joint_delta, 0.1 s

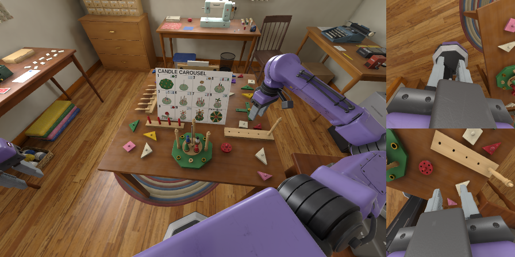R joints 152 96 43 116 -40 -132 63, 395 -441 988, 1 1 -100, 12 -99 -1, 38. L joints 131 78 69 120 61 128 -154, 402 329 1050, 0 0 -100, 50 -87 0, 27. Torso joints 715. Base. Camera 119 -29 1424, 56 -24 -79, -39 -92 0

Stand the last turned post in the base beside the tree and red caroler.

R473570541423456447400500 L500500500500500500500500 B500500500
